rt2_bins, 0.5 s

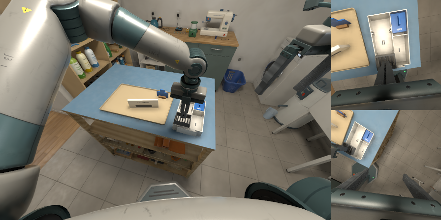R 383 -409 296, 0 0 -100, 0 -100 0, 128. L 449 -126 102, 0 0 -100, -39 -92 0, 3. Camera 132 -10 527, 64 -6 -76, -9 -100 0

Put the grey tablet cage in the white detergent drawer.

0 128 128 128 128 128 128 0 128 128 104 128 128 128 255
